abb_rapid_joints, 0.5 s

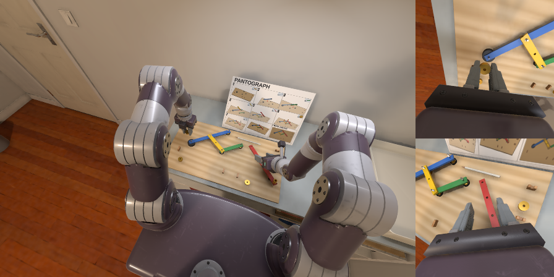R joints 3 38 43 102 -38 -45 -174, 459 -110 83, 54 41 -74, 51 -86 -11, 52. L joints 14 30 42 78 0 30 165, 458 290 119, 0 0 -100, -2 -100 0, 23. Torso joints 761. Base. Head 19 57. Camera 8 23 844, 51 18 -84, 33 -95 0
T_ROB_R: MoveAbsJ [2.7,37.7,43.4,102.3,-37.7,-45.2,-174.1], vmax, fine, tool0;
T_ROB_R: g_MoveTo 52.2;
T_ROB_L: MoveAbsJ [14.2,29.9,41.9,77.5,0.0,30.4,164.6], vmax, fine, tool0;
T_ROB_L: g_MoveTo 23.4;
Set_torso [761.1];
Set_base [0.0,0.0,0.0];
Set_head [19.0,57.1];

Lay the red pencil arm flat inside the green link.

T_ROB_R: MoveAbsJ [1.4,28.7,55.8,88.9,-48.2,-34.4,-171.9], vmax, fine, tool0;
T_ROB_L: MoveAbsJ [14.2,30.2,39.7,79.4,0.0,30.3,164.6], vmax, fine, tool0;
T_ROB_L: g_MoveTo 0.3;
Set_torso [756.5];
Set_base [0.0,0.1,0.0];
